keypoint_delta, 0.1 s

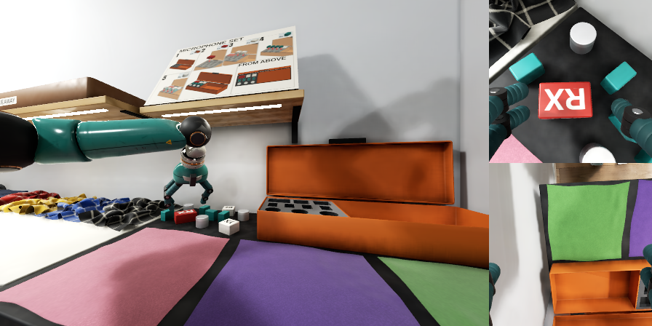R 386 -159 121, 0 100 0, -97 0 26, 126, tips 0 -75 146, 12 74 147, -12 74 147. L -174 118 502, -26 81 52, 90 1 43, 76, tips 0 47 146, 12 -46 147, -12 -46 147. Base. Head 15 0. Camera 182, 0 0 100, 100 0 0

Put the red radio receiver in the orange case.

R500500500 L498507508494500502491499489t500500500i500500500m500500500 B500500500 E500500
